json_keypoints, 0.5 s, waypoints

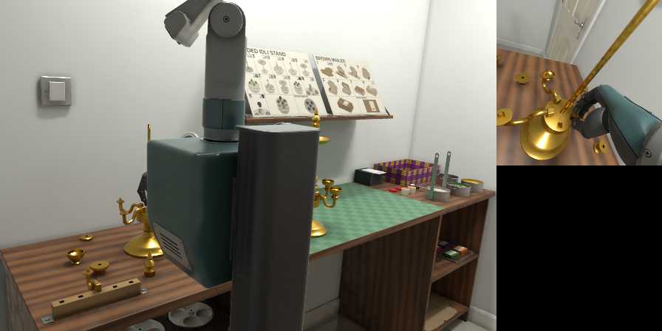R 607 -135 144, -6 17 -98, 59 80 10, 7, tips 15 37 124, 23 59 125, 6 58 124, -10 43 56, -22 41 51. Base. Camera -525 414 534, 75 -63 -21, -63 -77 5
{"arm": {"points": [613.7, -155.6, 261.8, 598.6, -146.2, 142.3, 614.6, -124.3, 145.1], "thumb": [15.4, 36.6, 123.5], "index": [22.9, 59.4, 125.1], "middle": [6.1, 58.2, 124.4], "ring": [-10.3, 42.7, 56.3], "little": [-21.9, 41.4, 51.3]}, "base": [0.0, 0.0, 0.000]}

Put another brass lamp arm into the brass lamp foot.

{"arm": {"points": [612.9, -155.4, 260.0, 595.9, -149.2, 140.2, 615.9, -121.7, 143.6], "thumb": [15.3, 32.8, 123.8], "index": [23.3, 63.4, 125.6], "middle": [6.3, 62.1, 124.8], "ring": [-10.7, 42.2, 55.9], "little": [-21.3, 41.0, 52.0]}, "base": [-0.1, -0.5, 0.000]}
